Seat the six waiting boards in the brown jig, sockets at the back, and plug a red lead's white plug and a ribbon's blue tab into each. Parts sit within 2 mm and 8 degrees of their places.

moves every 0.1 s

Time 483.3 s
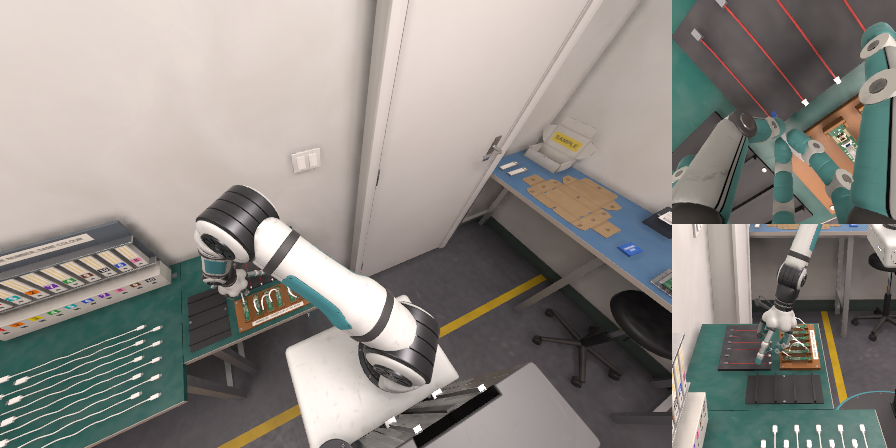C550 R407718349492597523531524408006t500489645i598468641m506508645r493509645l402469640e463572311

hold
R501502499
R501505499
R501507499
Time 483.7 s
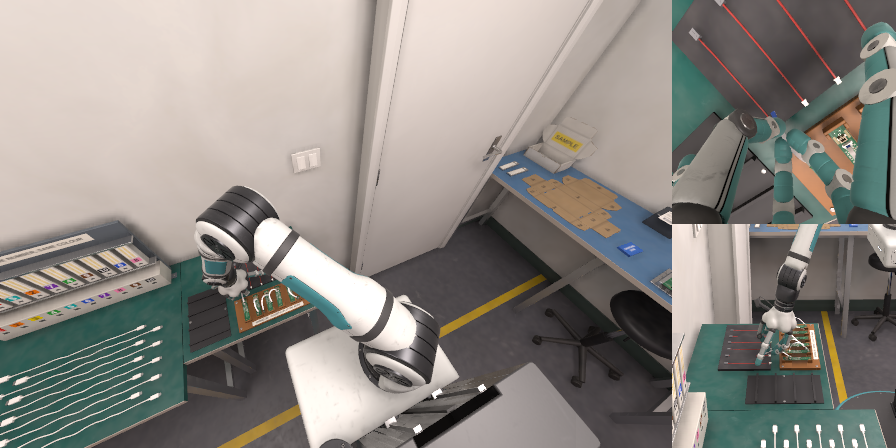C550 R407719349493597523531524408006t500489645i598468641m506508645r493509645l403469641e462573311

R501506500
R501503500
hold
hold
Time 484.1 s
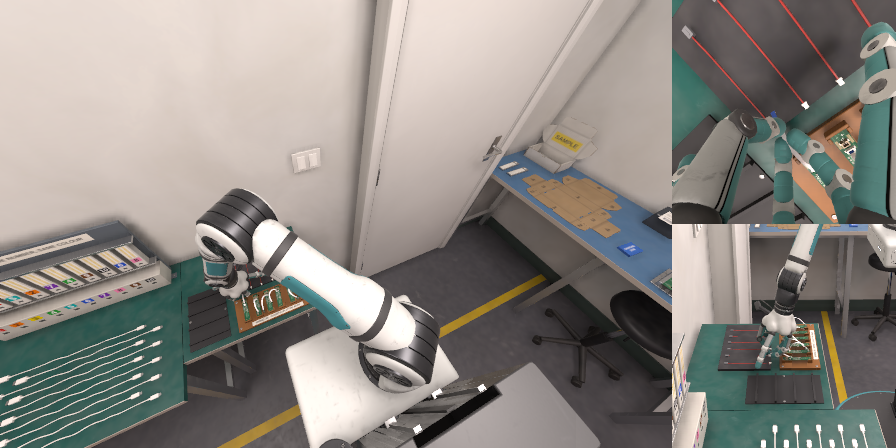C550 R407722349493597523531524408006t500489645i598468641m506508645r493509645l403469641e462575311

hold
hold
Ri504499497m499500500r501500500l496498497
Rt500498501i510497492m501502501r499502500l489496492
Rt500497502i512496491m502504502r499503501l486495489
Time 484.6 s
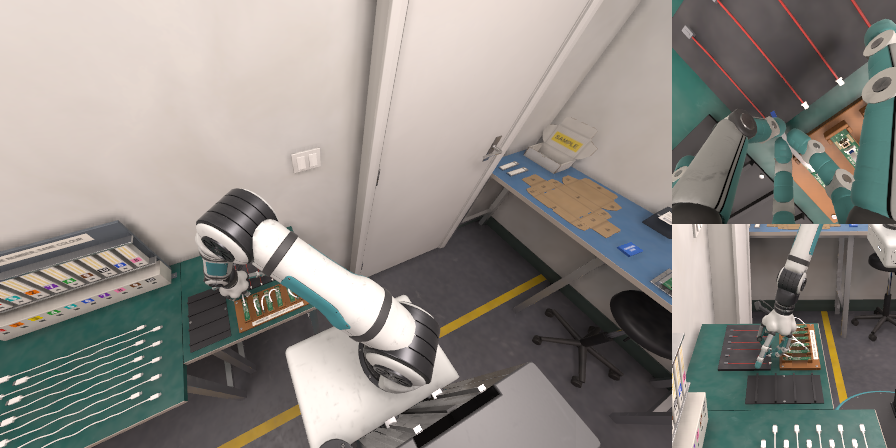C550 R407722349493597523531524408006t500489645i601467638m507508645r493509645l399467638e462575311

Rt500497502i511496491r499503501l488496491
Ri506498495
Ri503499497
hold
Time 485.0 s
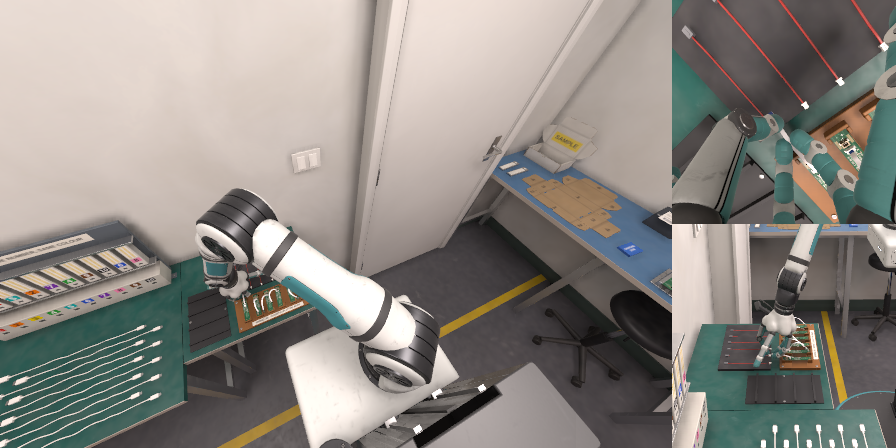C550 R407722349493597523531524408012t500486647i612464630m508511647r492512646l387463629e462575311

hold
hold
Rt500504500m498497500r502498500
Rt500505500m497496500r502496500
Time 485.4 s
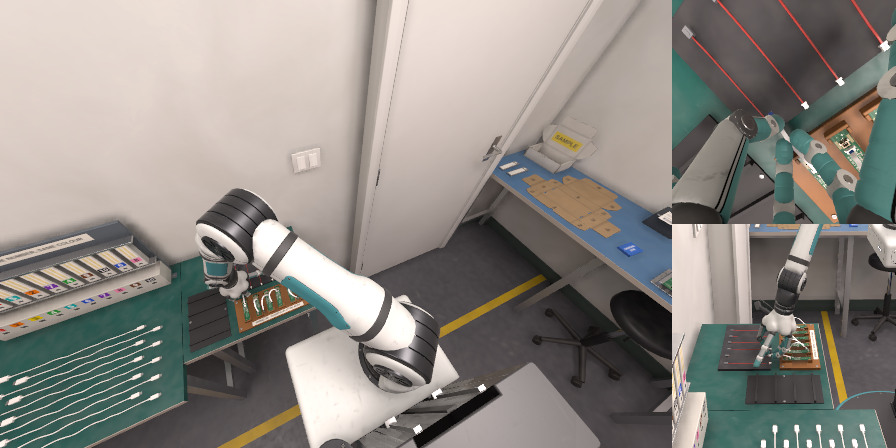C550 R407722349493597523531524408012t500487647i612464629m508511647r492511646l387463629e462575311

Rt500505500m497495500r503496500
Rt500505500m496495500r503496500
Rt500505500m495494502r504496500
Rt500506500m495494501r505495502
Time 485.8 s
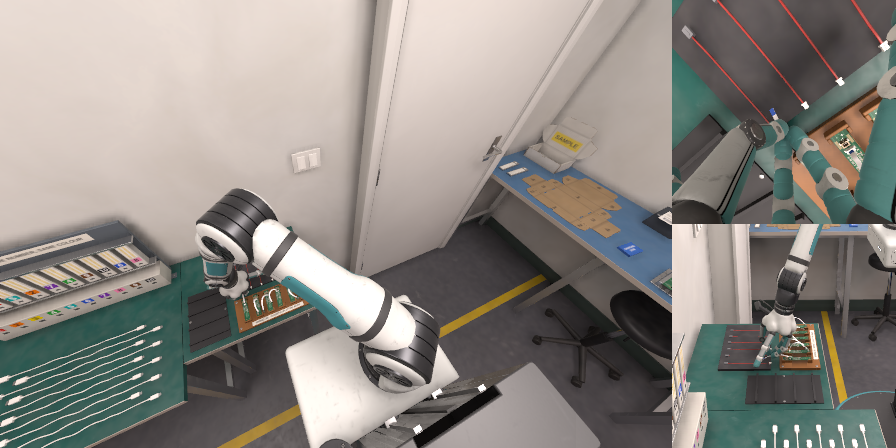C550 R407722349493597523531524408001t500494647i612464629m506507651r494507648l387463629e462575311

Rt500506501m494493498r505494501
Rt500506499r506493498
Rt500506498m495495497r505495497
Rt500509495i498501502m493493496r507493496l503501503
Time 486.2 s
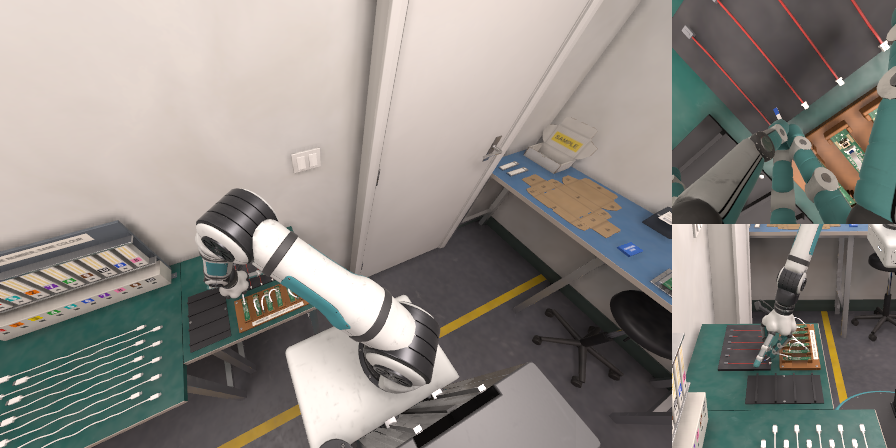C550 R407722349493597523531524408000t500495650i612464629m506504650r495505650l387463629e462575311

Rt500509495i496501504l506502505
Ri495501504l506502505
Ri494502505l506502505
Ri494502505l506502505
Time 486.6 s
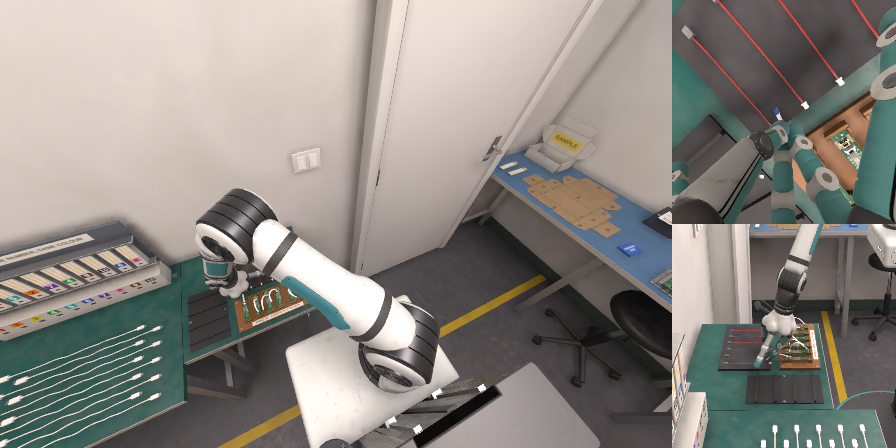C550 R407722349493597523531524408000t500496649i606465634m506504651r495505651l394465635e462575311

Ri494502504l506502505
R501497500i494502504
R501493499i494502504l501501501
R502491499l499500499
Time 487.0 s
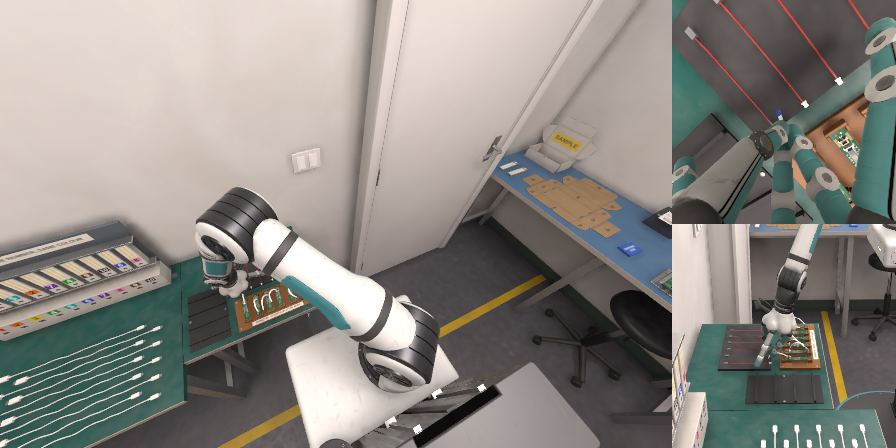C550 R407720349493597523531524408000t500496649i599468639m506504651r495505651l398467639e462574311

R501490500
R501492500
Rl502501501
Rl503501502
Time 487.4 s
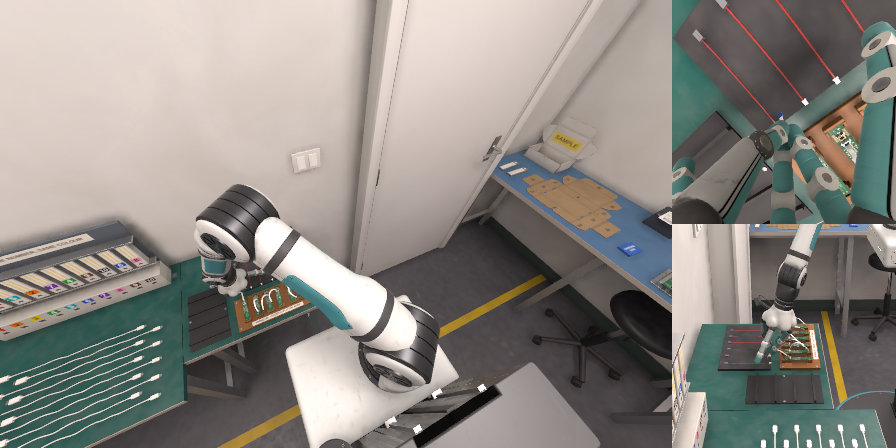C550 R407718349492597523531524408000t500496649i598468640m506504651r495505651l399467639e463572310

Rl503501502
Rl503501502
hold
hold
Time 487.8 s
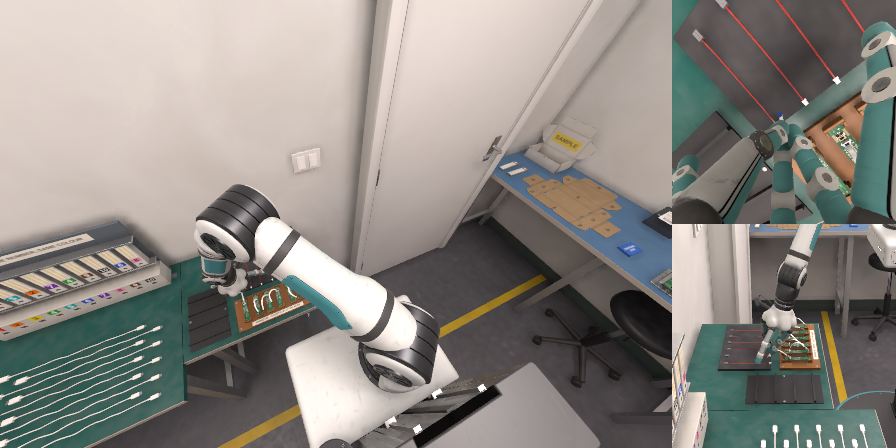C550 R407718349493597523531524408000t500496649i598468640m506504651r495505651l402468641e463572310

R502489497499500500500
R504482495498500500500
R505485496493499498500
R505492498487497497500
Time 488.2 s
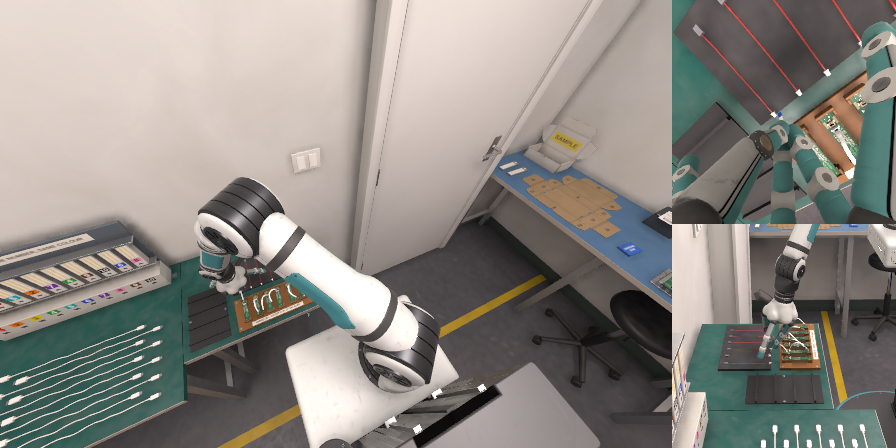C550 R408713348494599515532516407000t500496649i598468640m506504651r495505651l402468641e465568311

R504496499485497497500
R505497498482496496500
R506498496478495495500
R507499493480495496500
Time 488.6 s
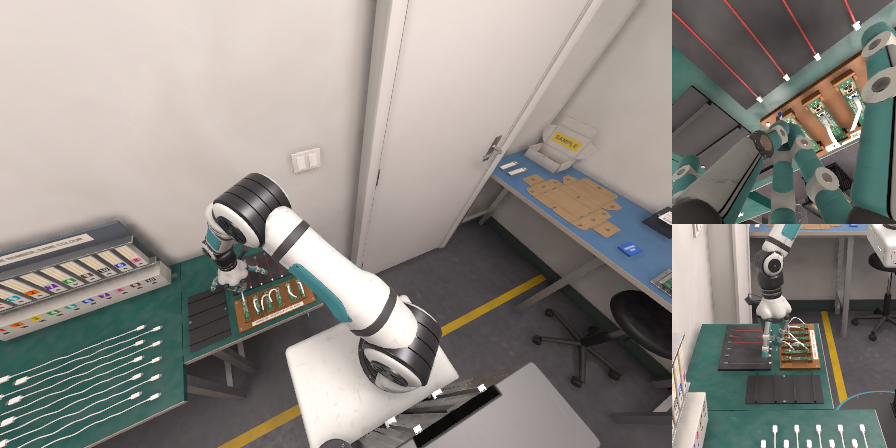C550 R410712345501599486538487408000t500496649i598468640m506504651r495505651l402468641e467572317

R507500489487496497500
R508501487494498498500
R509501486
R507501489
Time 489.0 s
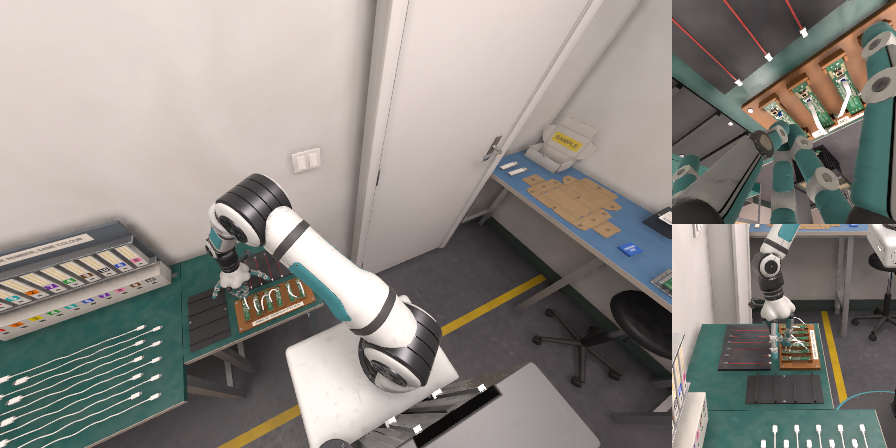C550 R413713340504597478540478411000t500496649i598468640m506504651r495505651l402468641e467574319

R503500495
hold
hold
hold
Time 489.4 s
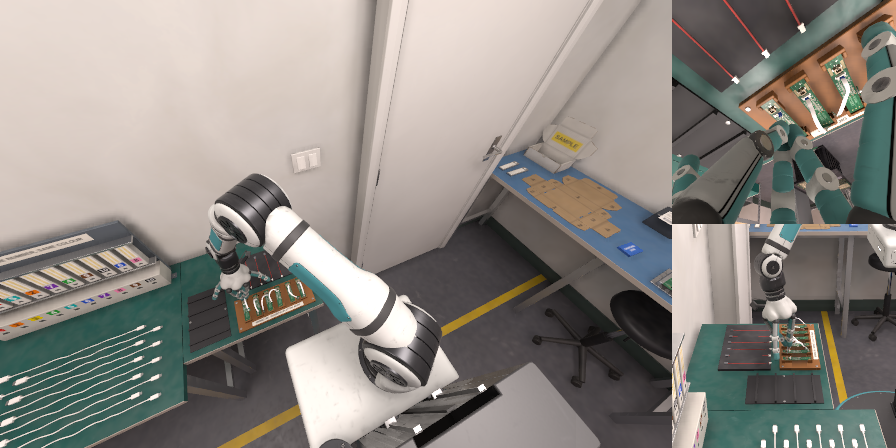C550 R414713339504597478540478411000t500496649i598468640m506504651r495505651l402468641e467573318

hold
hold
R500500498
R499501496
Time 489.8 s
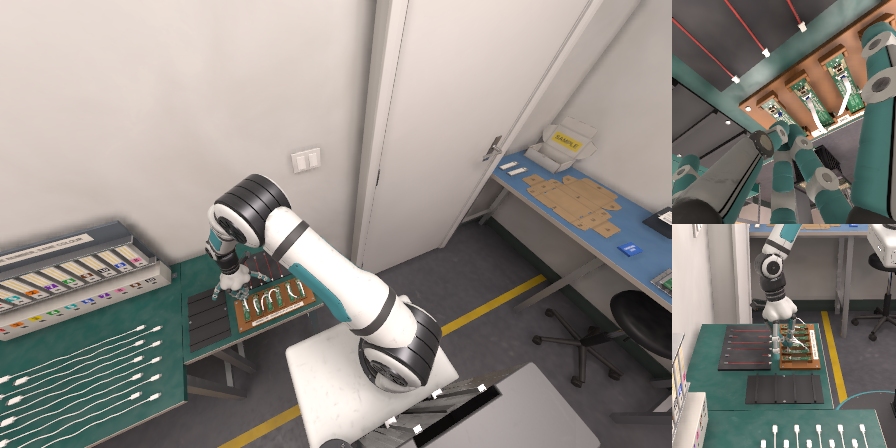C550 R413713339504597478540478411000t500496649i598468640m506504651r495505651l402468641e467573318

R498502494500501499500
R498502495
hold
R501499499
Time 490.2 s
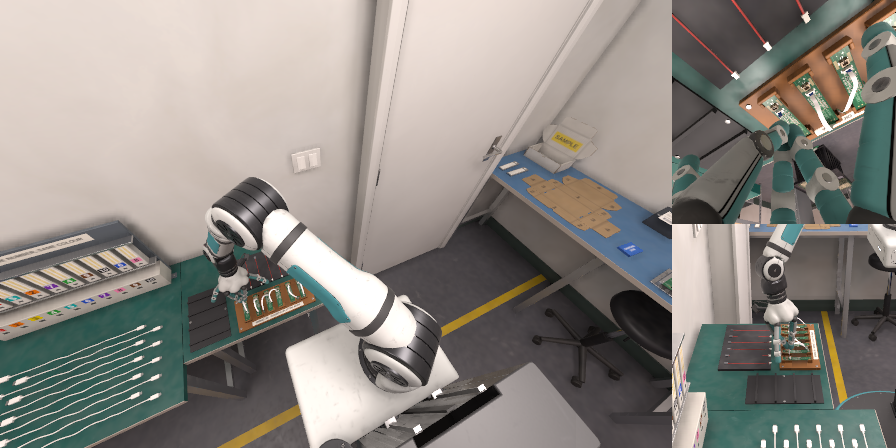C550 R412714337504597478539478411000t500496649i598468640m506504651r495505651l402468641e465574318

hold
hold
hold
hold
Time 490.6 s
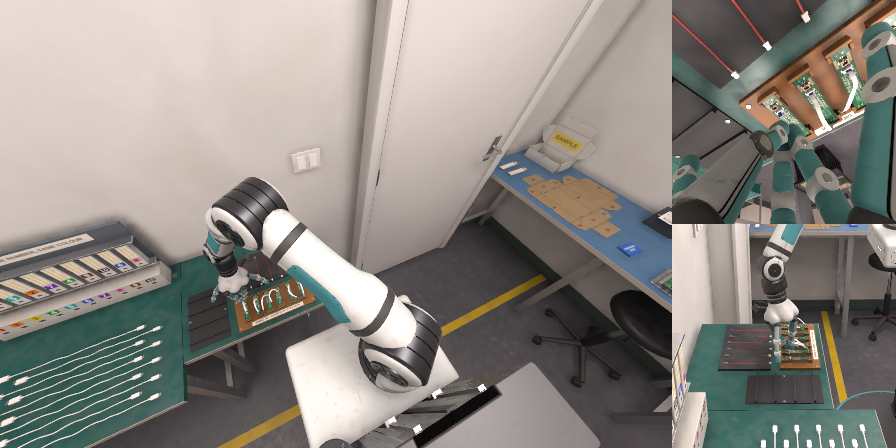C550 R412714337504597478539478411000t500496649i598468640m506504651r495505651l402468641e465574318

R501499499
R501500498
R501501498
R501501498
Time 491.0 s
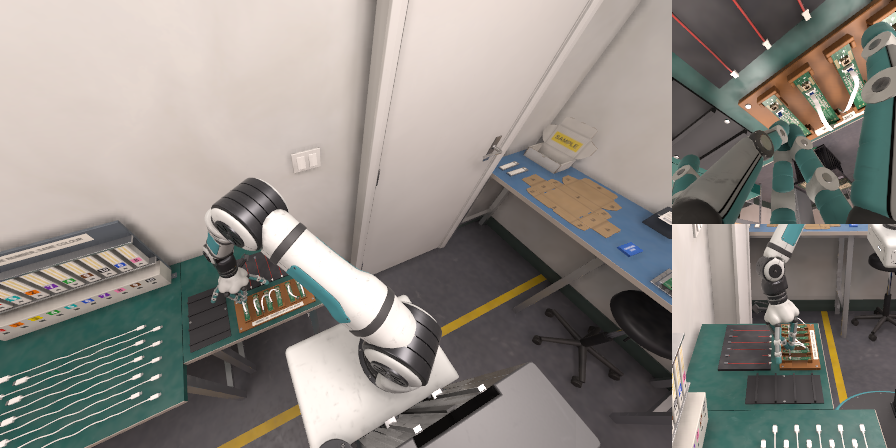C550 R412715337504597478539478411000t500496649i598468640m506504651r495505651l402468641e465575317

R501500498
R501500498
R501501498
hold
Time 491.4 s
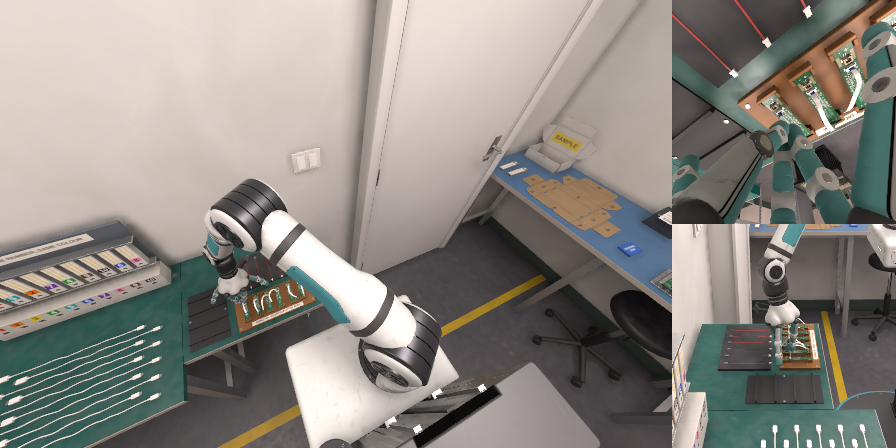C550 R412716336504597478539478411000t500496649i598468640m506504651r495505651l402468641e465575317

R501500499
R501499499
hold
hold
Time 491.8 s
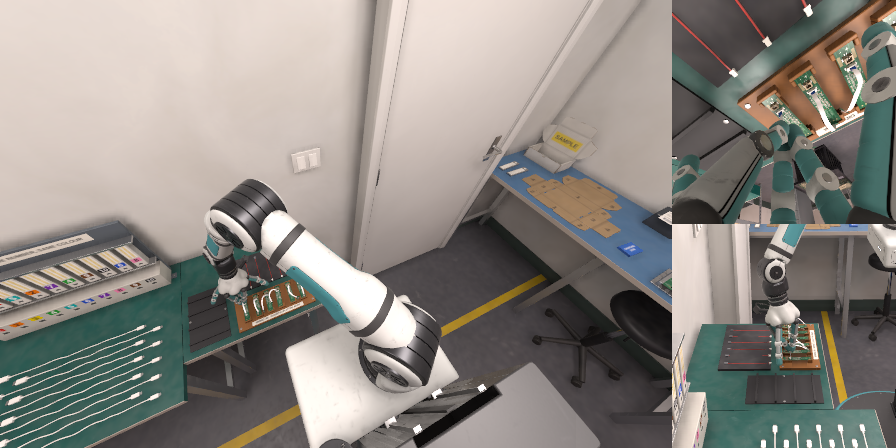C550 R412716336504597478539478411000t500496649i598468640m506504651r495505651l402468641e465575317

hold
R501500500501500498500
R501500500502500496500
R500499500
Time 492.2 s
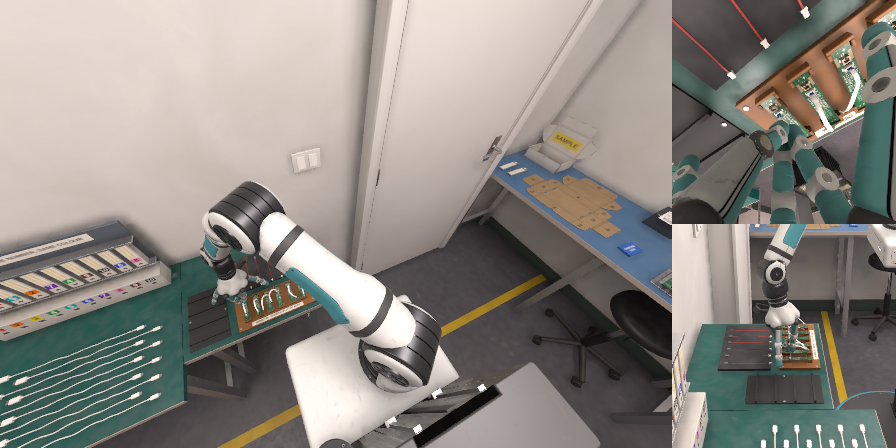C550 R412716336508598479538478410000t500496649i598468640m506504651r495505651l402468641e464576317

hold
hold
R502499500
hold
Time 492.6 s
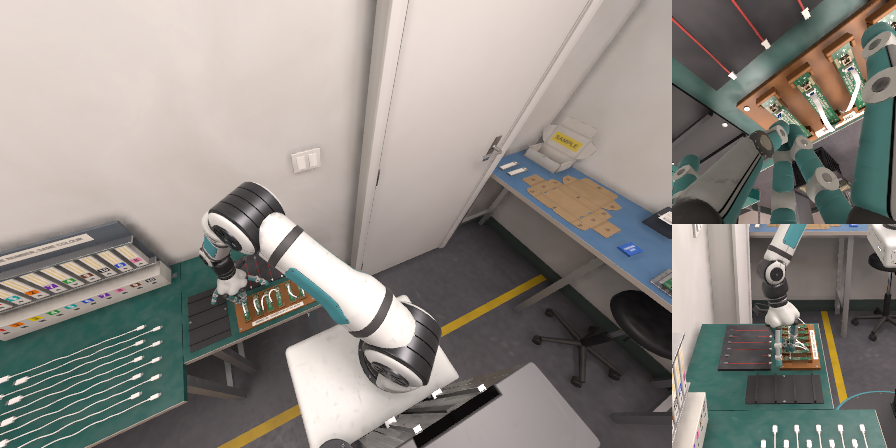C550 R412716336508598479538478410000t500496649i598468640m506504651r495505651l402468641e464576317

hold
hold
R502500498
R502501496
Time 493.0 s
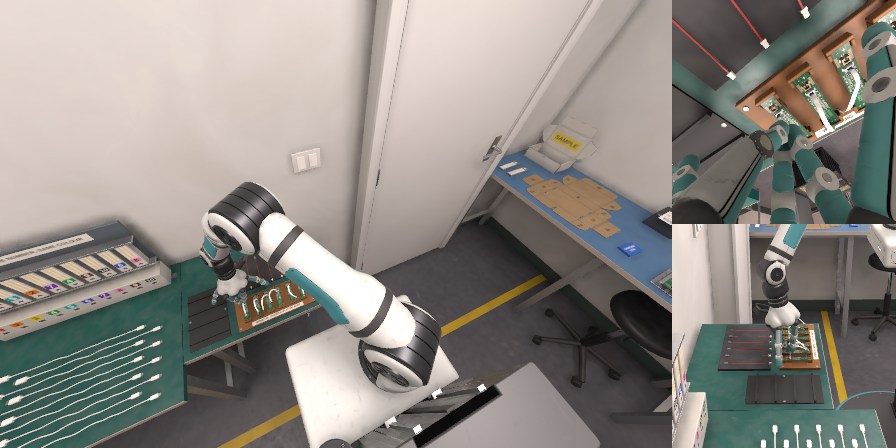C550 R412716336508598479538478410000t500496649i598468640m506504651r495505651l402468641e464576317

R503501496
R503502497
R502502498498500499500
R501503498496499498500
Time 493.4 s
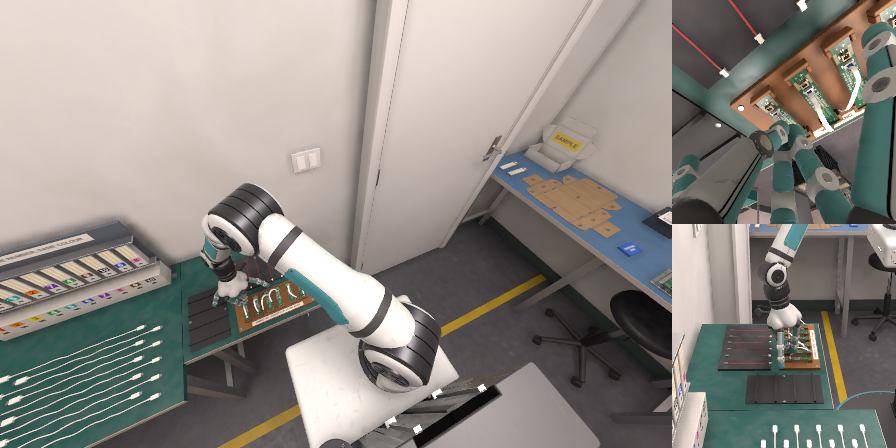C550 R413718335509597477538476411000t500496649i598468640m506504651r495505651l402468641e463577317

R501503499495499498500
R501503500494500498500
R500502501493500497500
R499503502492499496500
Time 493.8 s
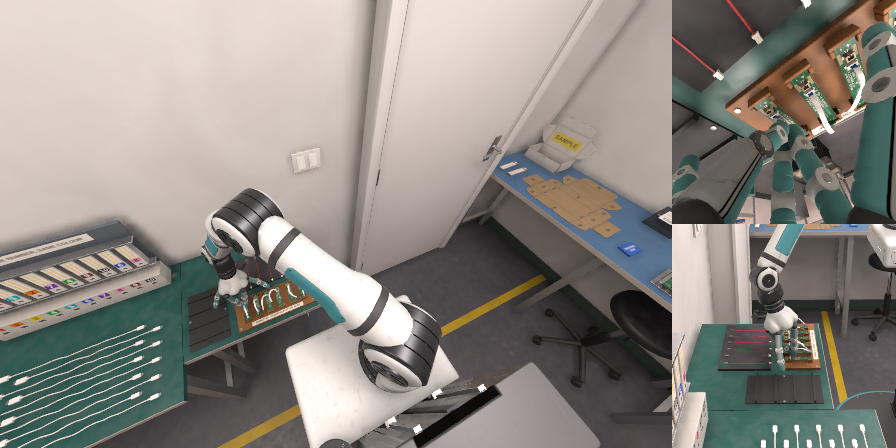C550 R413719334513594469538467414000t500496649i598468640m506504651r495505651l402468641e462582319

R498503503492499496500
R499502503492500497500
R500500501495500498500
hold
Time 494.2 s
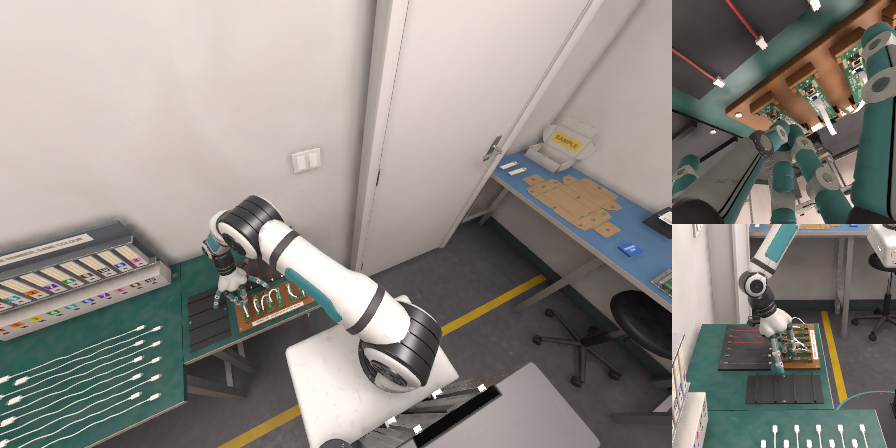C550 R412720335518590460536456418000t500496649i598468640m506505651r494506651l402468641e461590323

hold
hold
hold
hold
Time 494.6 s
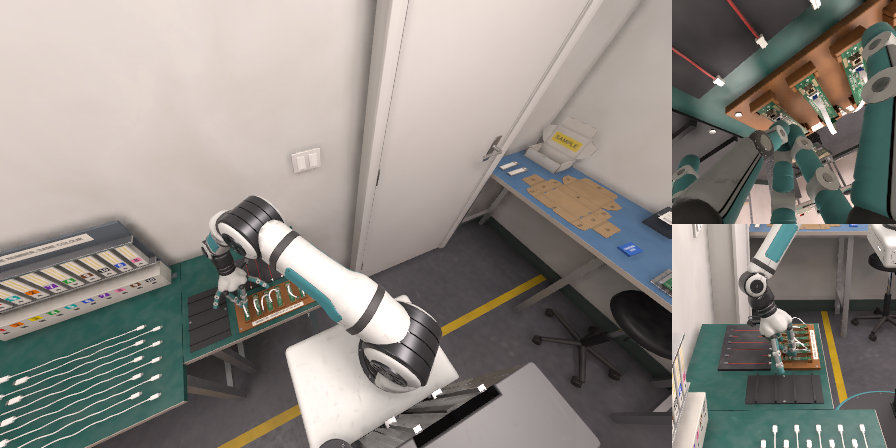C550 R412720335518590460536456418000t500496649i598468640m506505651r494506651l402468641e461590323

hold
hold
hold
hold
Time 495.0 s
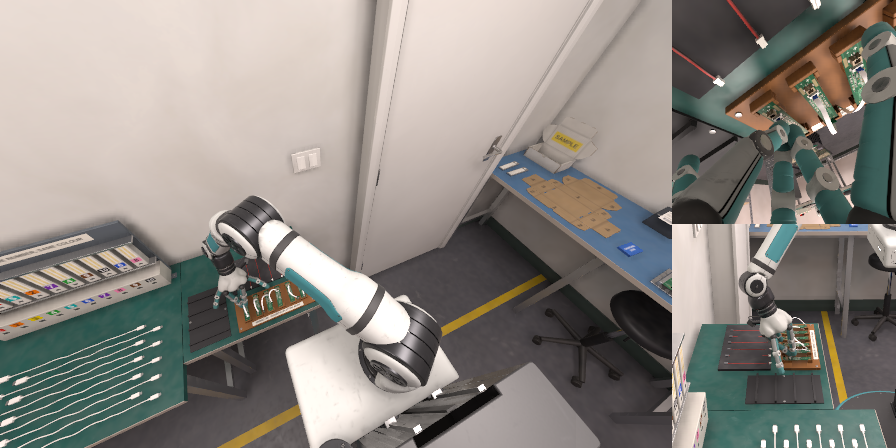C550 R412720335518590460536456418000t500496649i598468640m506505651r494506651l402468641e461590323

hold
R501501500
R501503500
R502504499
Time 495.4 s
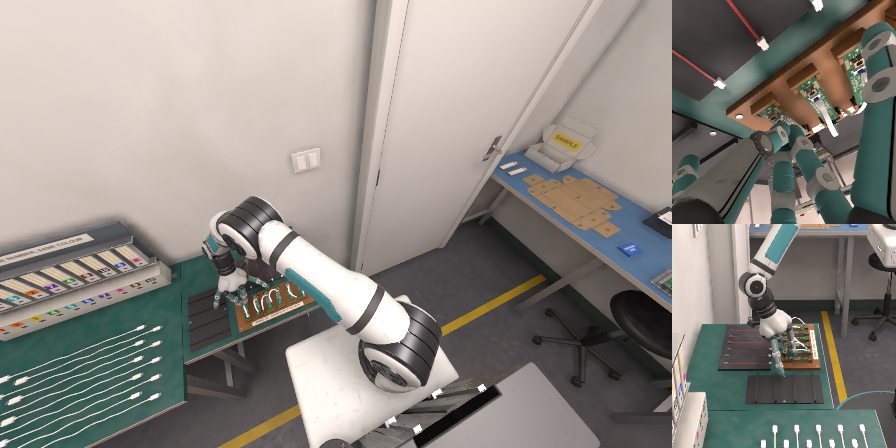C550 R412721335518590460536456418000t500497648i598468640m506505651r495506651l402468641e460591323

R502504499
R502504499
R502505499
hold
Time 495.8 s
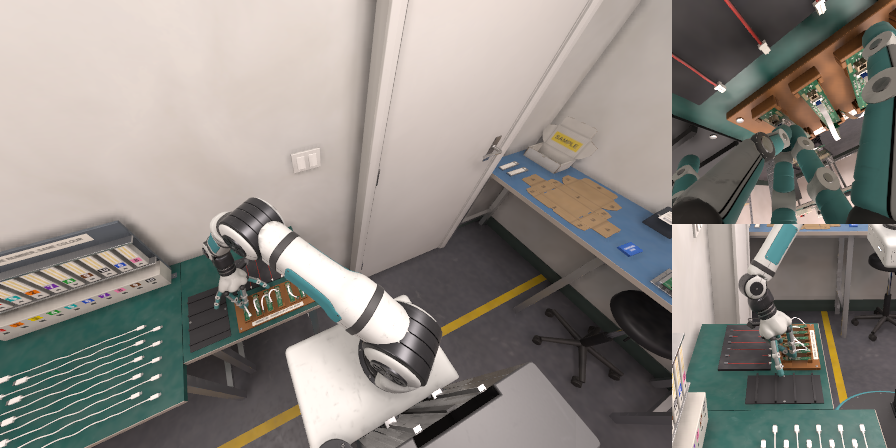C550 R411722336518590460536456418000t500500647i598468640m507507652r494508652l402468641e460592323

R502504499
hold
R502503498
hold
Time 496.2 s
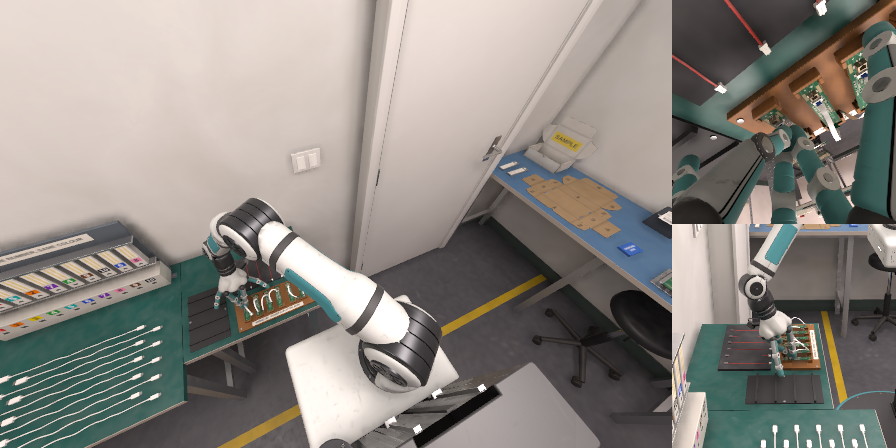C550 R411722336518590460536456418000t500501646i598468640m507507652r494508652l402468641e460592323

hold
hold
hold
hold
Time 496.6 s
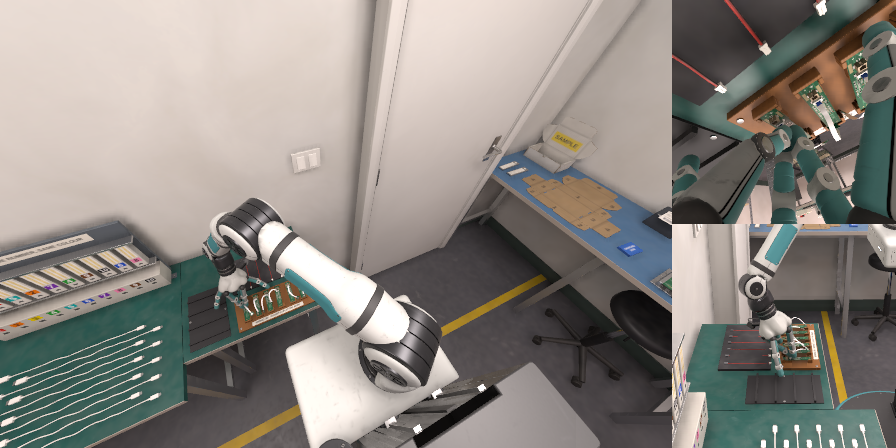C550 R411722336518590460536456418000t500501646i598468640m507507652r494508652l402468641e460592323

R502500498
R502497498
R502494497
R503493497
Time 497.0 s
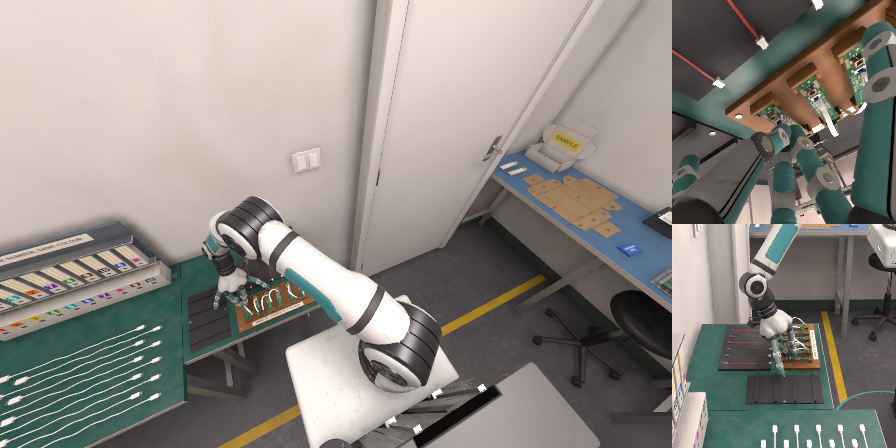C550 R412720335518590460536456418000t500499647i598468640m507506651r494507651l402468641e460590323

R504494495
R504496494t500504497
R503497494503500502500t500499499i503499498m494495497r504495497l496499497
R503497496505500503500t500489500i510497493m500503497r499503497l490497493
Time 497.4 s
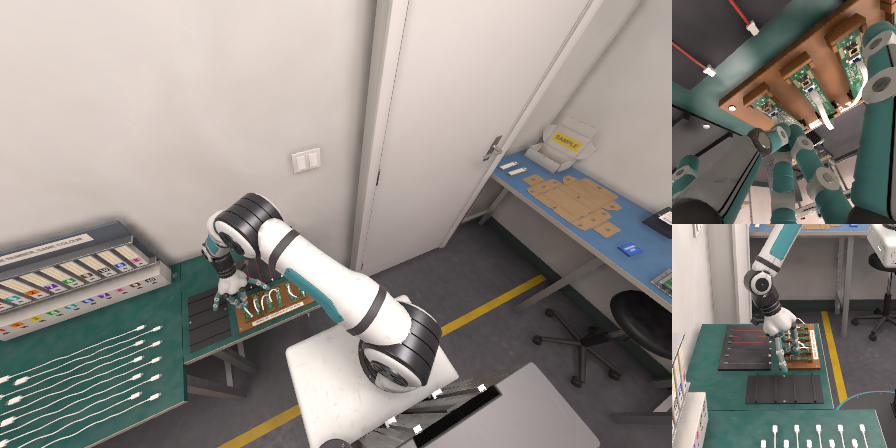C550 R413719333516591462537459417000t500497647i599468639m506506651r494506651l400468639e461587321

R503497497506500503500t500481501i512496491m504509496r495509496l488496491
R502498498506500502500t500493501i510497492m500503498r500503498l489496491
R502498498504500501500t500502499i507498494m498500497r502499497
Rt500503499m499500499r501499499
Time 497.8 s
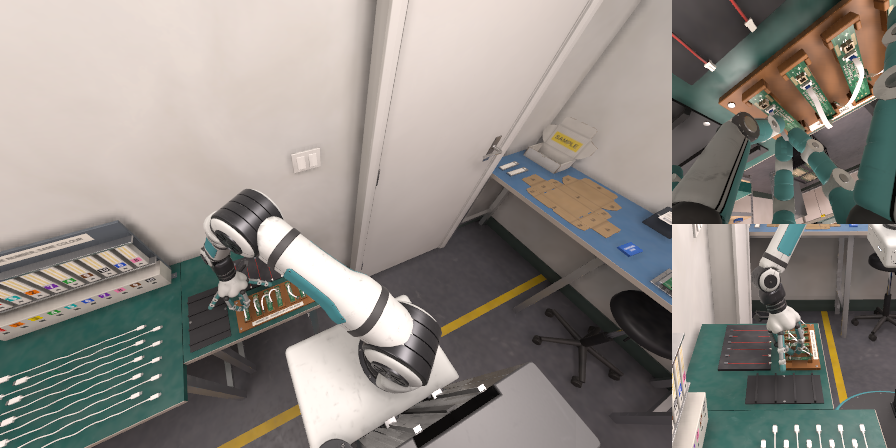C550 R413719332514594469538466414006t500489647i612464630m507508647r493509647l388464630e462582319

Rt500497499m502504498r498503498
Rt500492500m506508499r495508499
Rt500489500m507510500r494510500
Rt500491500
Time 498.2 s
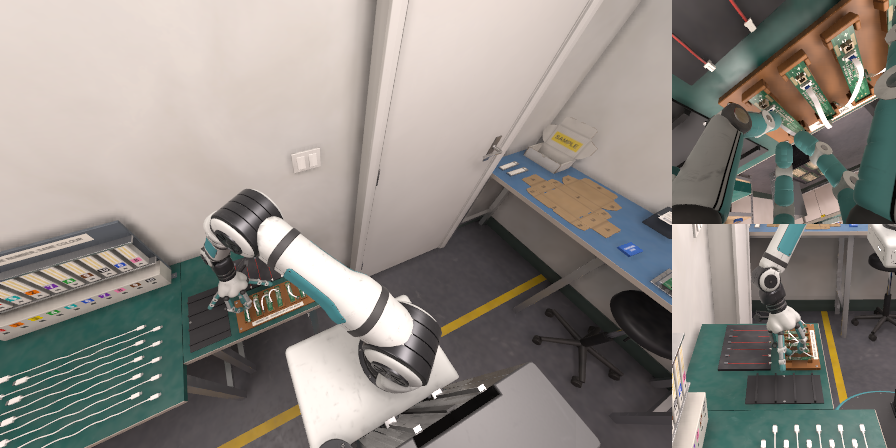C550 R413719332514594469538466414024t500480646i613463629m512516646r488516646l387463629e462582319

Rr497505501
hold
hold
R501499499500500501500
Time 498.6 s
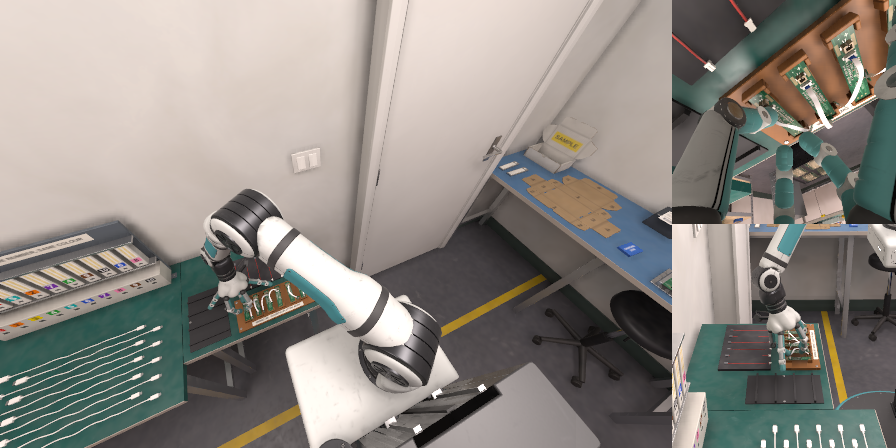C550 R413719332514594469538466414032t500476646i613463629m514519647r486519647l387463629e462582319

R501498499503500502500
R502496498505500502500
R502495497506500503500
R502494498506500503500
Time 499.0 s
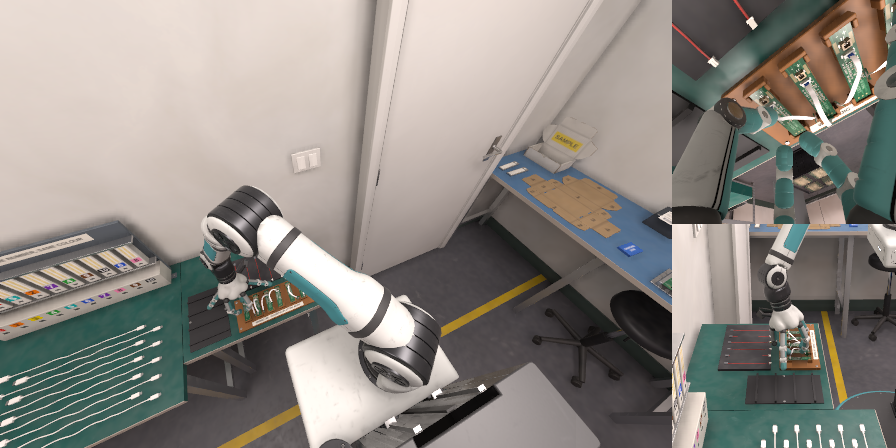C550 R413718332510596476539474412032t500476646i613464629m514519647r486520647l387463629e463578316

R502490498506500503500
R502486498507501503500
R501485500507505502500
R500486502506512502500t500501500m499499500r501498500
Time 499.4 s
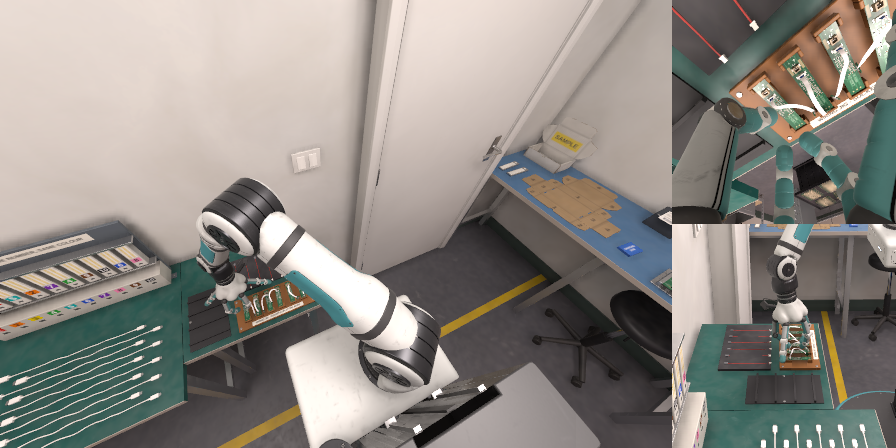C550 R413713332506599484537483409032t500476646i613464629m514519647r486520647l387463629e465571313

R497489507506527502500t500505500m497496500r503495500
R495492511505541501500
R495495512504546500500t500505500m497496500
R495496512504547499500t500503499i499500501m498497499r502497499l501500501
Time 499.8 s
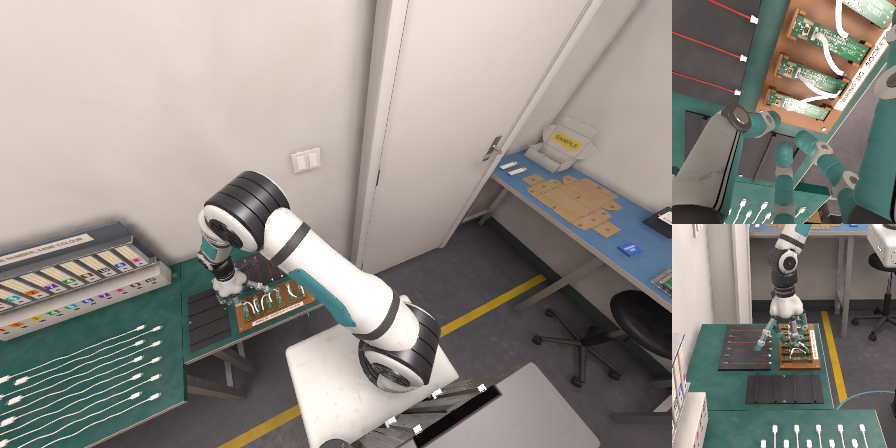C550 R411710337498600492475492404021t500482646i613464629m511515647r489515647l387463629e468567312

R494496511504546498500t500501500i500499500m499499500r501499500l500500499
R494497511503544498500i500499500
R494498511502545498500i500501500l499500499
R495499512502546498500i500501500
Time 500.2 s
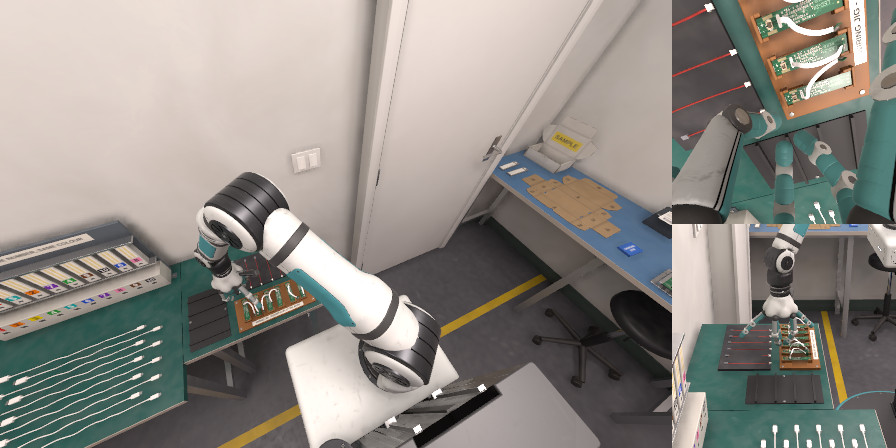C550 R407709342498600498418497442020t500482646i612464630m511515647r490514647l387463629e467568312

R495501512502547499500
R495502511501548499500
R494502511500549499500
R494503511500549500500
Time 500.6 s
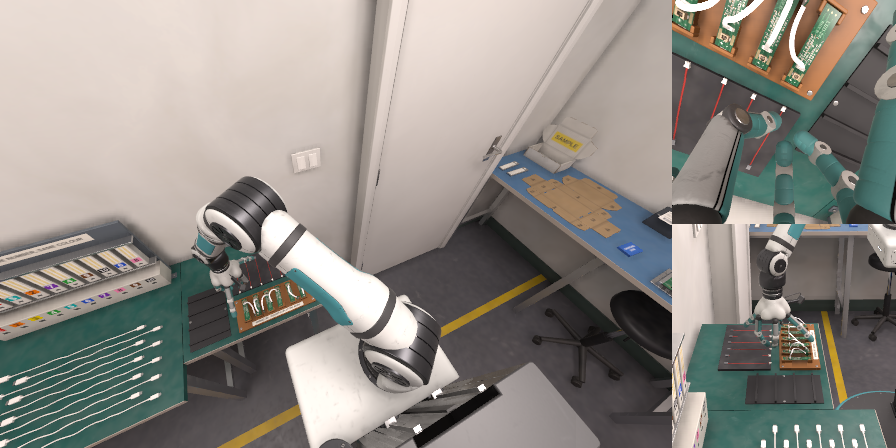C550 R404710348499600500401499513020t500482646i613464629m511515647r490514647l387463629e466571314

R495504511500548501500
R495505511500548501500
R495508511500548501500
R495511511501548501500
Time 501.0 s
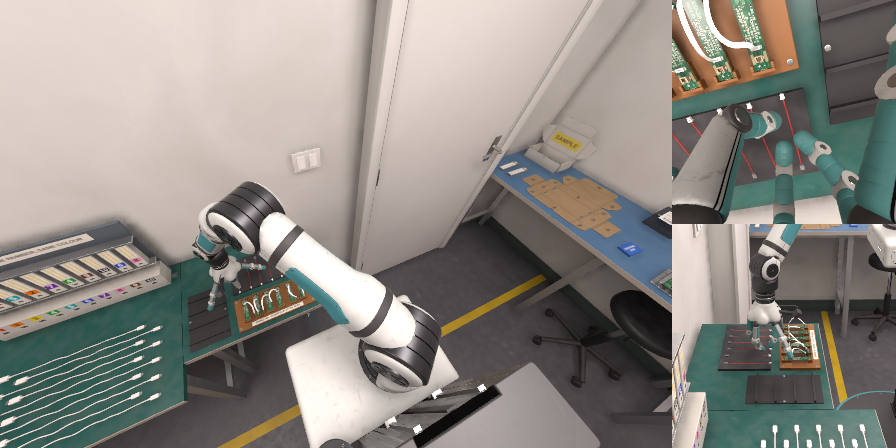C550 R402714353499600501436498576020t500482646i613464629m511515647r490514647l387463629e464576317

R496516508501537501500
R498523504500520500500
R500519501500508500500
R501508500
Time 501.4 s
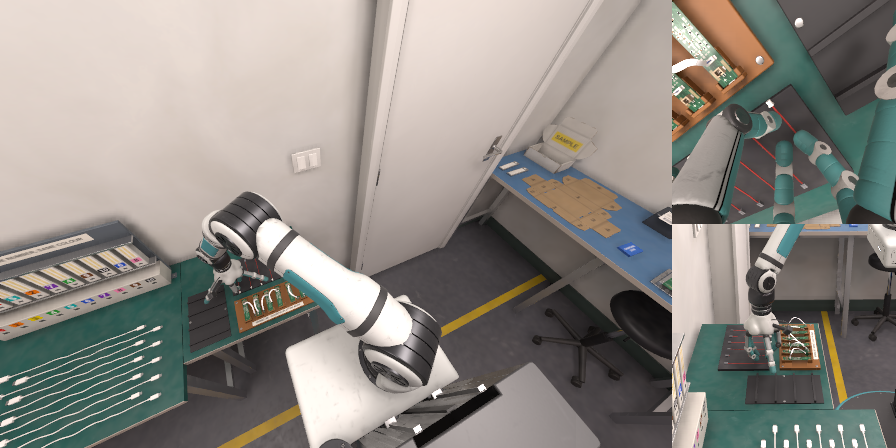C550 R401722355499600502460498592020t500482646i613464629m511515647r490514647l387463629e461584319

hold
hold
hold
hold
R501503499
